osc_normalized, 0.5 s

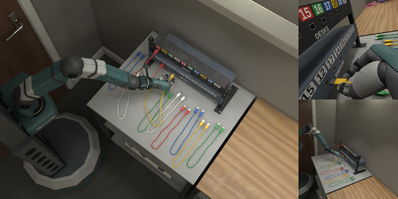R 706 -344 899, 83 17 -53, 17 -98 -4, 2, tips 16 35 124, 16 59 126, 7 45 63. Base. Camera 111 -866 2480, 25 29 -92, 75 -67 -1

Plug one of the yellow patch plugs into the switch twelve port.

[0.000, 0.000, 0.000, 0.000, 0.000, 0.000, 0.99, 0.000, 0.000, 0.000, 0.000, 0.000, 0.000, 0.000, 0.000, 0.000, 0.000, 0.000, 0.000]
